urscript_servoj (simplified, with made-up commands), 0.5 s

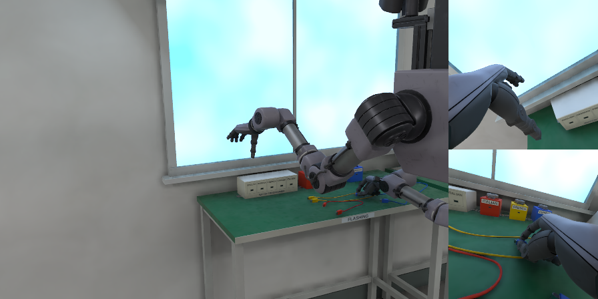R joints -3 -4 105 -11 -40 37, 545 -257 2, 50 23 -83, 81 -47 35, 0, tips 24 56 117, 23 71 126, 5 36 72, -11 33 67, -26 32 63. L joints 47 -13 78 -14 -65 3, 749 172 234, 40 0 -91, -91 0 -40, 96, tips 15 12 123, 26 -105 124, 5 -106 125, -16 -106 122, -40 -102 103. Torso joints 355. Base. Camera -588 954 555, 87 -45 -21, -46 -89 -4
right: servoj([-0.0499, -0.0672, 1.8376, -0.1967, -0.6908, 0.6387])
right: rq_move(255)
right: set_thumb([0.024, 0.056, 0.117])
right: set_index([0.023, 0.071, 0.126])
right: set_middle([0.005, 0.036, 0.072])
right: set_ring([-0.011, 0.033, 0.067])
right: set_little([-0.026, 0.032, 0.063])
left: servoj([0.8158, -0.2269, 1.3699, -0.2432, -1.1291, 0.0478])
left: rq_move(0)
left: set_thumb([0.015, 0.012, 0.123])
left: set_index([0.026, -0.105, 0.124])
left: set_middle([0.005, -0.106, 0.125])
left: set_ring([-0.016, -0.106, 0.122])
left: set_little([-0.040, -0.102, 0.103])
set_torso([0.355])
set_base([0.000, 0.000, 0.0000])

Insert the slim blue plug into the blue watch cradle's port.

right: servoj([-0.0339, -0.0748, 1.9129, -0.1834, -0.7836, 0.6107])
right: set_thumb([0.025, 0.065, 0.111])
right: set_index([0.022, 0.056, 0.122])
right: set_middle([0.005, 0.035, 0.072])
right: set_ring([-0.010, 0.033, 0.067])
right: set_little([-0.025, 0.031, 0.063])
set_base([0.000, 0.000, -0.0003])
